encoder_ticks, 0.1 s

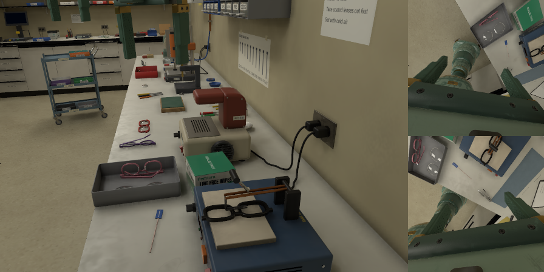R joints 2 127 -4 116 147 -85 45, 327 -426 1339, 1 -1 -100, -2 -100 1, 110. L joints 118 -5 -95 70 -100 114 -143, 404 -82 1394, 0 0 -100, 0 -100 0, 110. Torso joints 553. Camera -45 -800 1412, 74 55 -39, 59 -81 -3
2067,3493,1998,3367,3723,1079,2559,110,3392,1995,971,2842,914,3345,417,110,553

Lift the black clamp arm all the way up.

2094,3427,1971,3347,3659,1055,2627,110,3393,1996,972,2845,914,3345,419,110,553
